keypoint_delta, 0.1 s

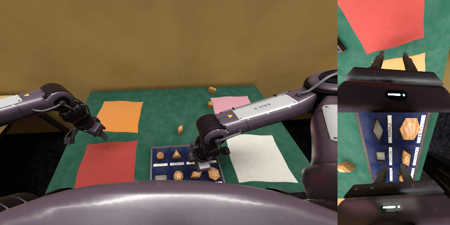R 126 588 136, 1 100 1, 15 0 -99, 38. L -348 562 253, 0 100 0, -95 0 30, 53. Base. Head 0 54. Camera 1504, 0 82 58, 100 0 0

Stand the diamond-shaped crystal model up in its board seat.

R488499546494500506508500492 L500500501 B500500500 E499500
